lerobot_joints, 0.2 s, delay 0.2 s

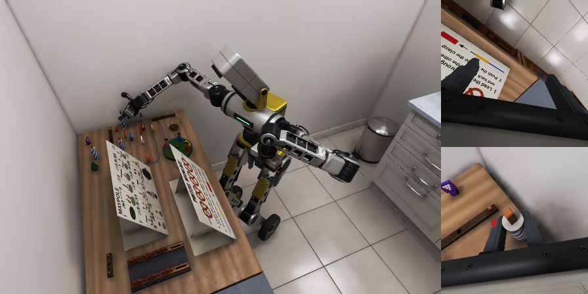R joints 79 100 -101 86 -136 36 69, 371 -733 79, 47 -60 -64, -78 -62 0, 28. L joints 133 65 -93 120 125 -111 61, 299 260 314, 0 0 -100, 0 100 0, 110. Torso joints 340. Base. Camera 889 607 1147, -50 -49 -72, -69 72 -1
{"right_j1.pos": 79.4, "right_j2.pos": 100.0, "right_j3.pos": -100.9, "right_j4.pos": 85.6, "right_j5.pos": -136.3, "right_j6.pos": 36.3, "right_j7.pos": 69.0, "right_grip.pos": 25, "left_j1.pos": 132.8, "left_j2.pos": 65.2, "left_j3.pos": -93.2, "left_j4.pos": 120.0, "left_j5.pos": 124.8, "left_j6.pos": -110.7, "left_j7.pos": 61.0, "left_grip.pos": 100, "t1.pos": 340.1, "forward.pos": 0.0, "left.pos": 0.0, "turn_left.pos": 0.0}

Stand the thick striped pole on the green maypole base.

{"right_j1.pos": 79.8, "right_j2.pos": 100.8, "right_j3.pos": -98.9, "right_j4.pos": 86.3, "right_j5.pos": -134.6, "right_j6.pos": 37.9, "right_j7.pos": 66.2, "right_grip.pos": 16, "left_j1.pos": 132.8, "left_j2.pos": 65.3, "left_j3.pos": -93.2, "left_j4.pos": 120.0, "left_j5.pos": 124.8, "left_j6.pos": -110.8, "left_j7.pos": 61.0, "left_grip.pos": 100, "t1.pos": 340.1, "forward.pos": 0.0, "left.pos": 0.0, "turn_left.pos": 0.0}
